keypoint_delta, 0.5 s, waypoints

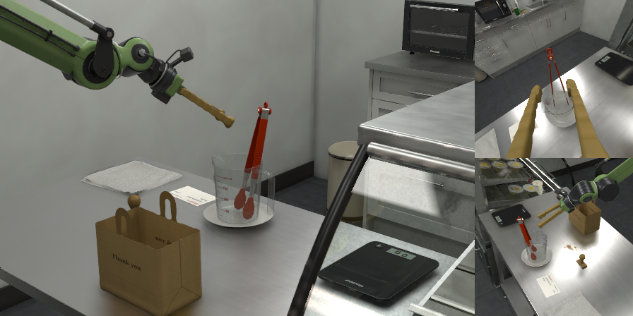R -40 494 1731, 75 61 26, 34 -1 -94, 54. Camera 1657, 0 32 95, 100 1 0

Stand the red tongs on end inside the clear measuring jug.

R490488496500500500500500500
